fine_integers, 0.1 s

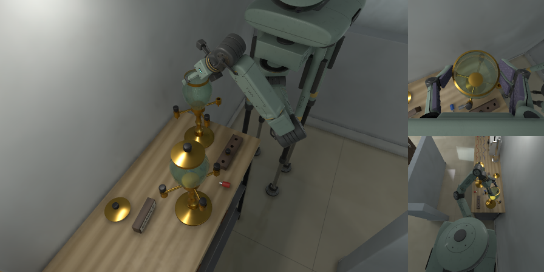R 565 -155 342, -18 -64 -74, -96 28 0, 91. Base. Camera 1170 336 922, -52 -40 -76, -60 80 -1
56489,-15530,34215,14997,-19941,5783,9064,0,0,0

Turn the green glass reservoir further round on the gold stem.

56489,-15530,34115,12891,-21081,4975,8200,-11,8,2
